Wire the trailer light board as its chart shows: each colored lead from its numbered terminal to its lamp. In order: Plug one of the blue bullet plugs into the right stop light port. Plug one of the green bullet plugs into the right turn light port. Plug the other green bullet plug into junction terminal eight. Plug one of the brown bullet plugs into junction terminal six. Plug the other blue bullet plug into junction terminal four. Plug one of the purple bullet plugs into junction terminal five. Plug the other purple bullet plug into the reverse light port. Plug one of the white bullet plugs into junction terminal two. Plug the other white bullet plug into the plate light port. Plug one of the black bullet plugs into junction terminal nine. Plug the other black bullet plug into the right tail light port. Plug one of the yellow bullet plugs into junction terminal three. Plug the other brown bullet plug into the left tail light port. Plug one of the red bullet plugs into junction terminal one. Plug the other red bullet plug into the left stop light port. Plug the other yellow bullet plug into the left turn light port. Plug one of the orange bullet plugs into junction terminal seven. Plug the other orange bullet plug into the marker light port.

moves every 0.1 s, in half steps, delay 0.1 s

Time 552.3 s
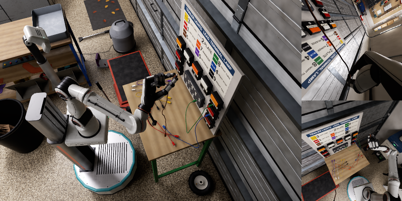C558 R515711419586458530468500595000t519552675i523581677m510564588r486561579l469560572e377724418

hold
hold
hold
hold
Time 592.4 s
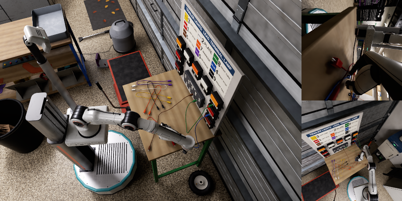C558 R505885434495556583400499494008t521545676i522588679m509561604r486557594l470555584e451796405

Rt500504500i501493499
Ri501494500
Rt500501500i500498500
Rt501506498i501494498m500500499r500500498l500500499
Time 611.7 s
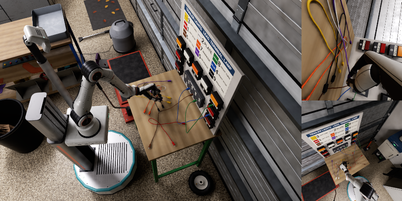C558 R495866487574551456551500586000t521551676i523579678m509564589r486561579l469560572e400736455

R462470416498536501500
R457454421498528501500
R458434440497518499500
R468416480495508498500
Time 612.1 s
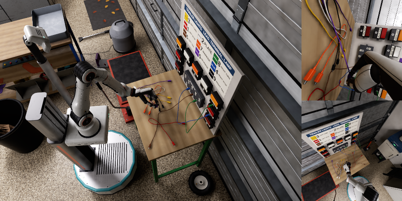C558 R487860470561551440570500571000t521551676i523579678m509564589r486561579l469560572e391731449

R479404517494500496500
R488400544493496495500
R493406554493494495500
R496408560492490493500
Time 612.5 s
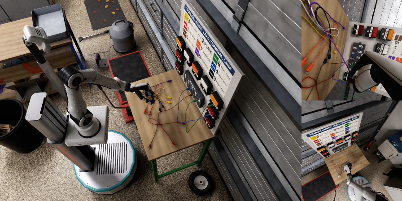C558 R481840472563548438570500571000t521551676i523579678m509564589r486561579l469560572e376725436

R497418553492490493500t505521493i503482493
R499452530496494495500
hold
hold
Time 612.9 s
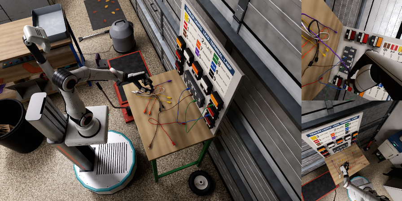C558 R481824482568542440566501575000t521551676i523579678m509564589r486561579l469560572e371724431

Rt504514496i502489496m500501499
Rt504510497i501493498
Rt503510497
R499498498
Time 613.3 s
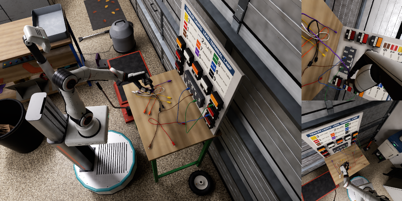C558 R481824482568542440566501576000t522551676i523580678m509565589r486561579l469560572e371724431

R496472515496496495500
R495436540493488490500
R493414554491484486500i501491497m500499500
R494410556490482485500t501511497i501490497
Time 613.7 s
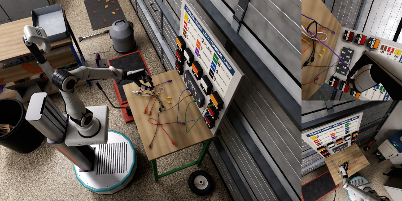C558 R481818487572538442562501578000t523551676i523581678m509565588r486561579l469560572e370724430

R494410556489482486500t502513496i502487496
R496410555490482485500t502515495i502485495
R496410555491482482500t502518494i503484494
R496410551491482482500t502520493i503482493
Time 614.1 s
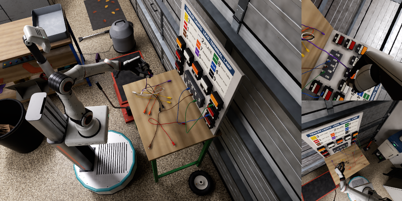C558 R480798500583525450551501586000t523551676i523580678m509564588r486561579l469560572e367723426

R494406547491482482500t502521493i503481493
R495406540492482484500
R497402535493482481500
R496398529493482477500
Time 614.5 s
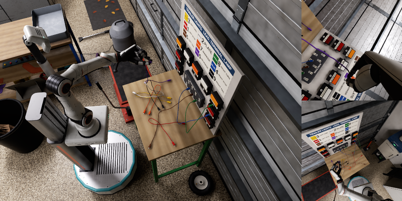C558 R479777512591510460540501592000t522551676i523580678m509564588r486561579l469560572e365723422

R494398520492480475500
R495398513493478472500
R497396508494478470500
R498398510493478468500
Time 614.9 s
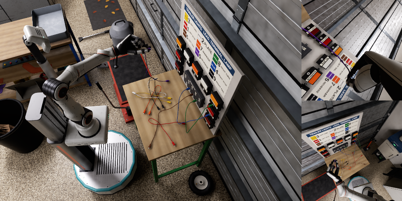C558 R479754518596491473527500596000t522552676i523580678m509564588r486561579l469560572e361724416

R498398510494480470500
R498400510496482473500
R497406508498484477500
R499414507498488481500
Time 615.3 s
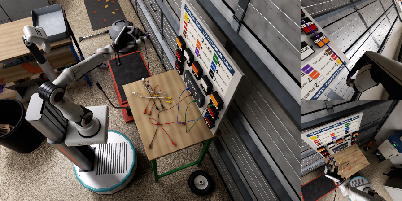C558 R478730522594469488513500599000t522552676i523580678m509564588r486561579l469560572e357725411

R499424507498490486500
R499434507500494491500
R500446504502496495500
R499454503
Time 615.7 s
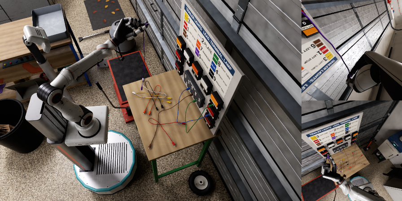C558 R478713525591459494507500600000t522552676i523580678m509564588r486561579l469560572e356725410

R500472500499498498500
R499486498
Rt502520493
Rt502514496i502487496
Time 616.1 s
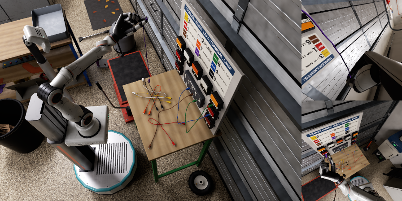C558 R478707526591458495505501600000t522552676i523580678m509564588r486561579l469560572e356725410

Rt501509497i501492497
hold
hold
R500500496
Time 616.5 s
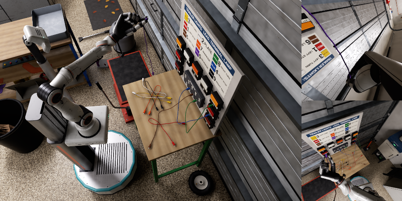C558 R478707526591458495505500600000t522551676i523580678m509564588r486561579l469560572e356725410

hold
hold
hold
hold
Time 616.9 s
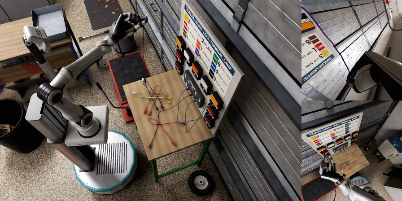C558 R478707525591458495505500600000t522551676i523580678m509564588r486561579l469560572e356725410

hold
hold
hold
hold
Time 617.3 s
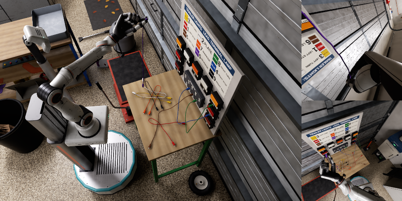C558 R478707525591458495505500600000t522551676i523580678m509564588r486561579l469560572e356725410

hold
hold
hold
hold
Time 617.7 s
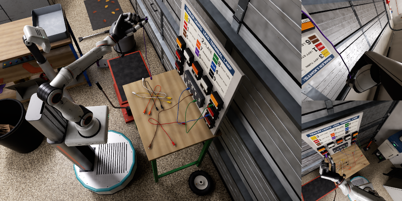C558 R478707525591458495505500600000t522551676i523580678m509564588r486561579l469560572e356725410

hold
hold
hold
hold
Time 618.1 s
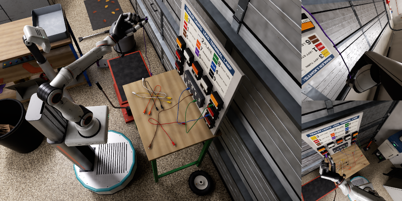C558 R478707525591458495505500600000t522551676i523580678m509564588r486561579l469560572e356725410

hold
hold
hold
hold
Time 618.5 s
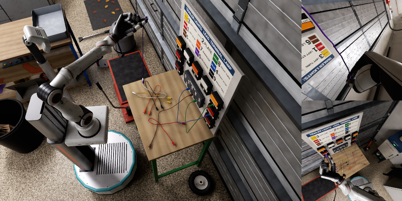C558 R478707525591458495505500600000t522551676i523580678m509564588r486561579l469560572e356725410

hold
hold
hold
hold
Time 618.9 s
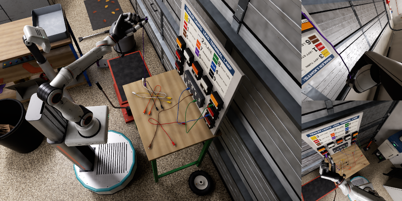C558 R478707525591458495505500600000t522551676i523580678m509564588r486561579l469560572e356725410

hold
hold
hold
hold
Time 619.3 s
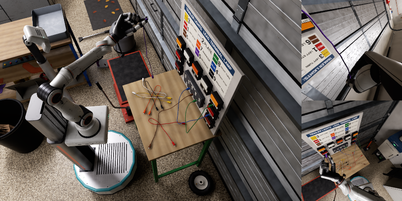C558 R478707525591458495505500600000t522551676i523580678m509564588r486561579l469560572e356725410

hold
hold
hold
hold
